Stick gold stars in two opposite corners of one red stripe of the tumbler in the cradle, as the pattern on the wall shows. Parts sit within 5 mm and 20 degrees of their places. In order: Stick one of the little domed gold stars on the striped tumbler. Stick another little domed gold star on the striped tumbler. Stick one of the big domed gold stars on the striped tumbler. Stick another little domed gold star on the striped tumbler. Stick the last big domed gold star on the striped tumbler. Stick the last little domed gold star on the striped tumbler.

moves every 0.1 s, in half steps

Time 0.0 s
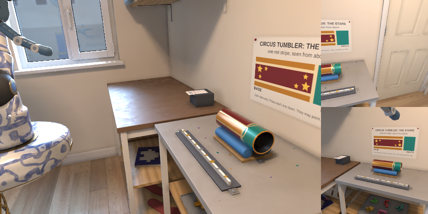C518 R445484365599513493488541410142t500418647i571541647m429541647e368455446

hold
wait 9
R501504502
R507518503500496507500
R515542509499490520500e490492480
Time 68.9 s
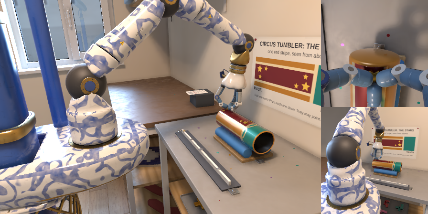C518 R563577465484599507596517478005t500490633i509505633m491505633e504478439

R500502500t500505500i495497500m505497500
R500502500t500505500
R500504500t500502499i497498498m503498498
Rt500503497i495497496m505497496
R500500500t500504496i494496495m506496495
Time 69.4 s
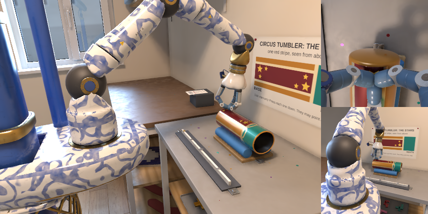C518 R563577465484599507596517478000t500492633i506504634m494503633e504478439

Rt500507496i491495494m509495494
Rt500507496i491495493m510495494
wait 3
Rt500505497i493496495m507496496
Rt500503498i496498497m504498497
R500496500t500502498
R500492500i496498497
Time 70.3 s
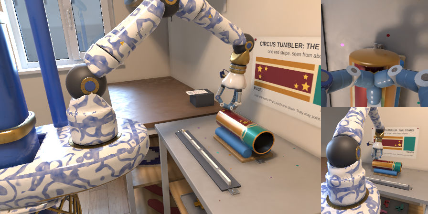C518 R563577465484599507596517478000t500492633i506503634m494503633e504478439

R500492500
Ri496498497m504498498
hold
Ri497498497
R497498499t500502498m503498497
R490486499502500492500t500499498i500500497m500500498
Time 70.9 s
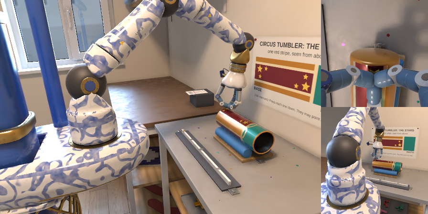C518 R563576465484599507596517478000t500492633i507503634m494503633e504477439

R478474500504502483500t500493499i506503498m493504499
R463474502508502469500t500489500i510505499m489506500
R450484504512504456500i509505501
R443494503514504451500t500495500m494504501
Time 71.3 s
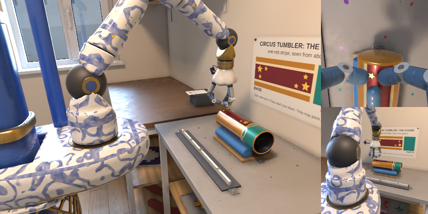C518 R557572465506599513597497476018t500482633i514507632m485507632e490464435

R438502504515502453500t500499500
R427512504512500464500i500501500m500501500
R415520505508496478500
R413530509499492503500t500501500m501500500
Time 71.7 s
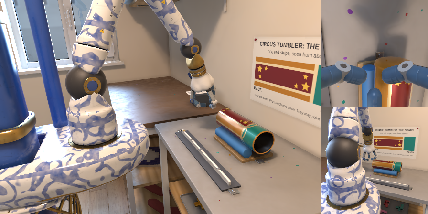C518 R542574467532592521593473475022t500481633i516509633m484509633e474454430

R416540509490490525500
R421552510485490536500
R428562510483490537500
R444572510484492531500
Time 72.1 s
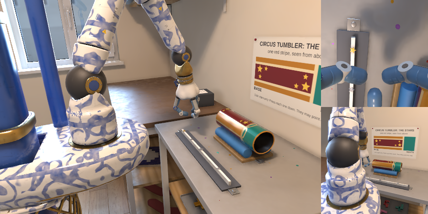C518 R525584469511598514598491484021t500482633i516509633m484509633e477457435

R458578505486494526500
R476566503492496517500
R488546500497498509500
R497524499
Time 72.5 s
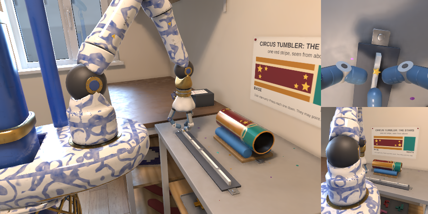C518 R518598470497600507599504487021t500482633i516509633m484509633e486465443

hold
hold
hold
R500500500500502500500
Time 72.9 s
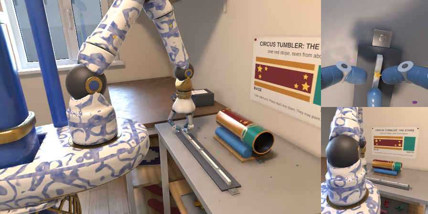C518 R518599470497600507599504487021t500482633i516509633m484509633e487466444

R503502501500504500500
R504504502500504500500
R504506502500504500500
R502506503499504498500
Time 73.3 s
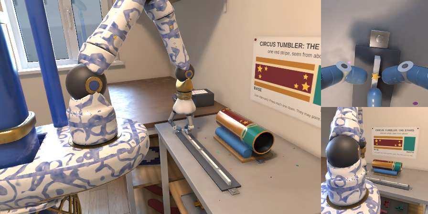C518 R519600470497600507599504484021t500482633i516509633m484509633e487466444

R501504502
R500504500
R502504499
R500506500
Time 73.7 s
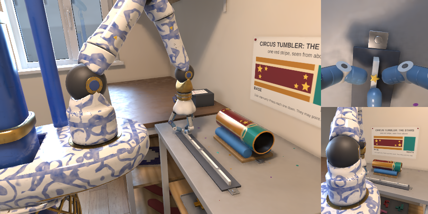C518 R519601470498600507599503483021t500482633i516509633m485509632e487467445

R500506500
R500498500
hold
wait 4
Rt500503500i497498500m502498500
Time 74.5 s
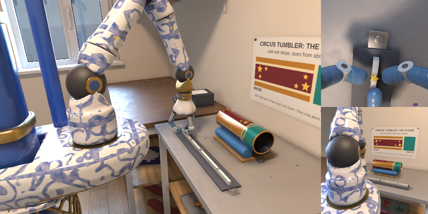C518 R519601470498600507599503483021t500482633i516509633m485509632e487467445

Rt500505500i496498500m504497500
Ri496498500
Rt500504500i495498500m504498500
Rt500504500i496498500m504498500
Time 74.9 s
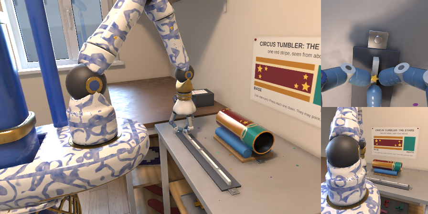C518 R519601470498600507599503483011t500487632i512507633m488506632e487467445

Rt500504500i496497500m504498500
R500500500t500499500i496497500m504498500
Ri500500499m504498500
Rt500502499i498499498m501499499
Rt500503499i497499498m502499498
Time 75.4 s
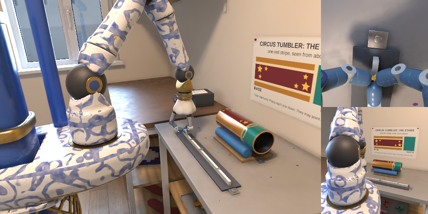C518 R519601470498600507599503483006t500488633i510506633m492505633e487467445

hold
hold
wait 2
R502478499502500499500
R508454497504500495500
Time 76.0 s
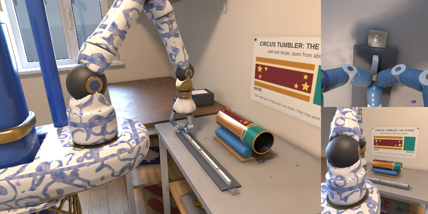C518 R519598470499600508599503483006t500488633i509506633m492505633e487466444

R526430493509502487500
R546418490512504478500
R564420485515504471500
R575432483513504465500
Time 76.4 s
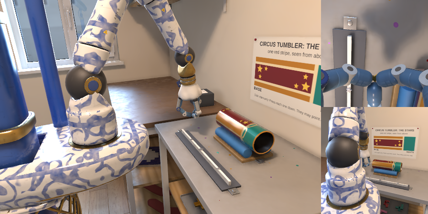C518 R531582468516597517597487480006t500488633i509506633m492505633e478457434

R585446481512504464500
R591454479508504469500
R590466480497502492500
R583476485490500521500
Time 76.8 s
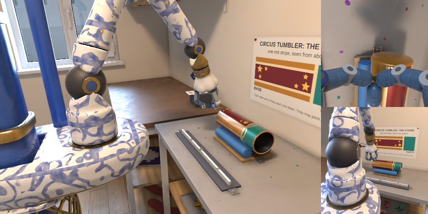C518 R549573464528594518595476478006t500488633i509506633m492505633e477455430

R572488490484498541500
R562494489480496551500m501500499
R555500489481496552500
R550506489483496551500
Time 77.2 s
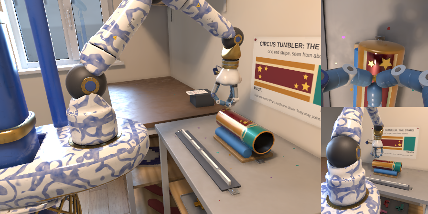C518 R561572461492600506598509482006t500488633i508506633m492505633e495468436

R540520488487496539500
R526530493495498525500
R511520498498500511500
R503508498
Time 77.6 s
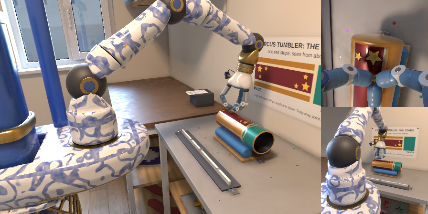C518 R566576459476597501595524482006t500488633i508506633m491505633e508483438

hold
hold
hold
R498504501i499497498m502499499
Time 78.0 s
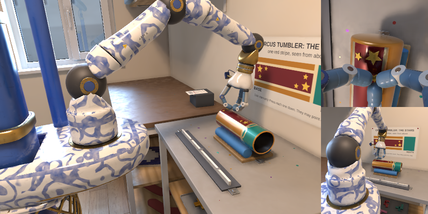C518 R566576459476597501596523482006t500488633i508506633m491505633e508483438

R498508501
R498508501
R500504500
R500504500
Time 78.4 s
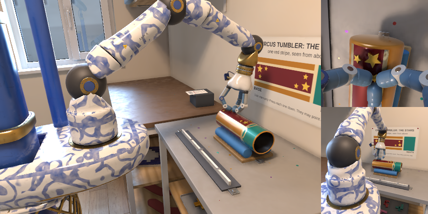C518 R565578459476597501596524482006t500488633i509506633m492505633e509484438

R499504498
R499504498
R500500500
hold
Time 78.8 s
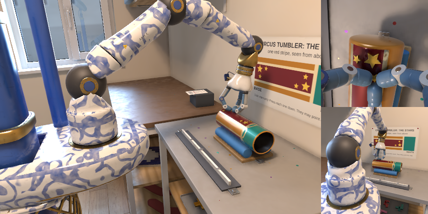C518 R565578459476597501596524482006t500488633i509506633m492505632e509484438

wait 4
Rm501499500
Rt500501500i500499500m501500500
Rt500499500i501500500m499500500
Rt500498500i501501500m499501500
Rt500497500i502501500m498501500
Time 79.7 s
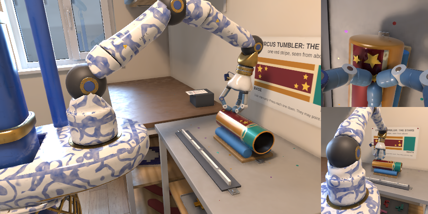C518 R565578459476597501596523482007t500487633i509506633m491505633e509484438

Rt500497500i503502500m497502500
Rm497502500
hold
R500498500
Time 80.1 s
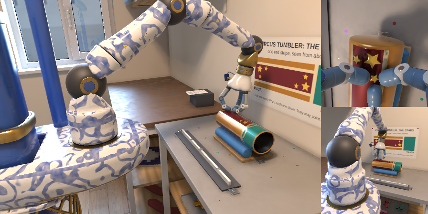C518 R565578459476597501596523482013t500485633i512508633m489507632e509484438

R500494500
R502490499m499500500
R502492499
Rt500500499
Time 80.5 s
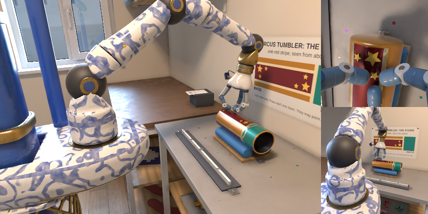C518 R566577459476597501596523482014t500484633i512508633m488507632e509483438

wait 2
R498500501t500505500i496497500m504498500
R499502503
R499502503t500505500i496497500m504498500
R498504501t500505500i495497500m504497500
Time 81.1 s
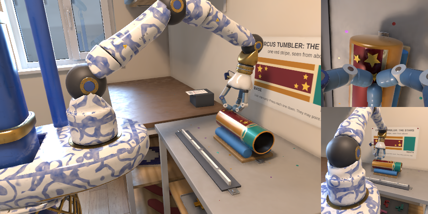C518 R566577460476597501596523482006t500489633i509506633m491505632e509484438

Rt500505500i495497500m504497500
R499502498t500505500m504497500
R499502498t500502499i497498498m502499499
R499504498t500503498i495497497m504498497
R500500500t500505496i493495494m507496495
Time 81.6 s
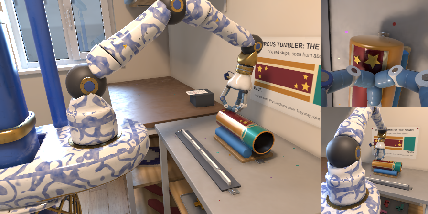C518 R565577460476597501596523482000t500493633i506504634m493504633e509483438

Rt500507495i491494493m509495493
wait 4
Rt500506496
Rt500503498i496497497m503498498
R502496499t500502498i496498497m503499498
R502492499
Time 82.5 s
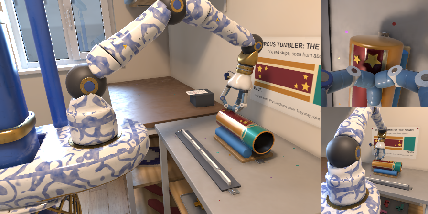C518 R566577460476597501596523482000t500493633i506504633m493504633e509483438

Rt500502498i496498497
R500496500
hold
R500500500m503499498
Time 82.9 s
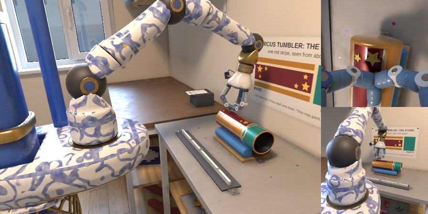C518 R566576460476597501596523482000t500492633i506504633m493504633e508483438

R500496500t500502499i497499498m502499499
R497478502502500499500t500488509i510506509m489507510
R490456506505500492500t500458518i541524518m459524519
R466444517509502477500t500433514i562536513m439536513
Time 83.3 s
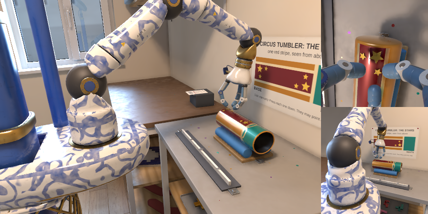C518 R564570461481598503596520483049t500468648i527516648m472516649e506480437

R441444526516504461500t500440504i552530504m449529504
R427452528520506454500t500463496i532518495m468518495
R424462525522506450500t500486496m488507496
R422470526521506451500
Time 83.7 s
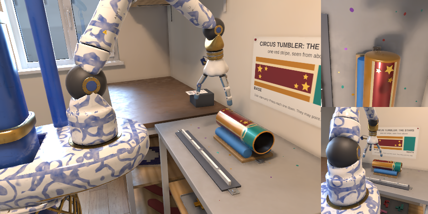C518 R550561467516597518597488479142t500418647i570541647m430541647e481457431

R423470528519506452500
R432472524517504463500
R446476520513502475500
R470486512506500487500
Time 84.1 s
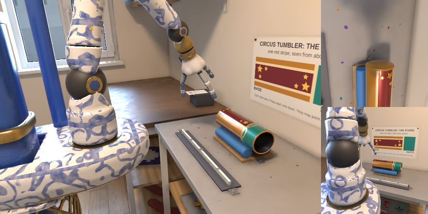C518 R538555472540588527591467474142t500418646i571541647m429541647e461449423

hold
R500500500500500500500
R502500499
hold
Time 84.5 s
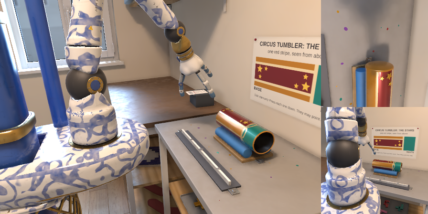C518 R537555473540587527591466474142t500418646i571541647m429541647e459448422

hold
hold
hold
hold
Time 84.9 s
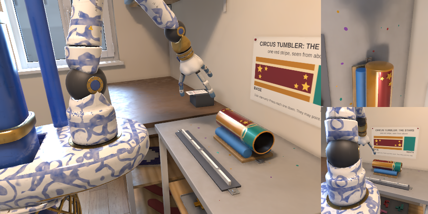C518 R537555473540587527591467474142t500418646i571541647m429541647e459448422

hold
hold
hold
hold
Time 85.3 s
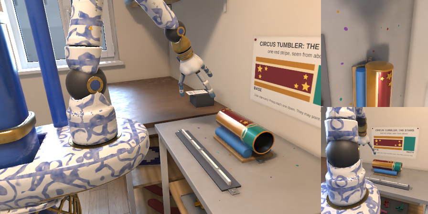C518 R537555473540587527591467474142t500418646i571541647m429541647e459448422

done
